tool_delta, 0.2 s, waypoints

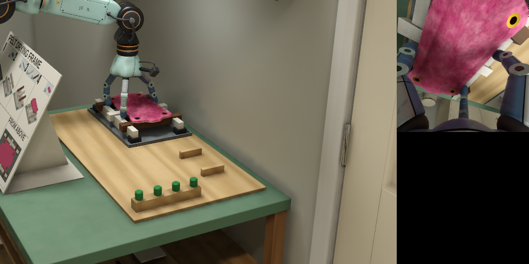R -186 670 1752, -3 100 -3, -85 -5 -52, 127, tips 0 -91 140, 57 36 147, -47 31 147. Base. Camera 732, 1 39 92, 100 -3 0

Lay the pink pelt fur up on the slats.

R500500503500500500485t500510504i499497500m503493500 B500500500
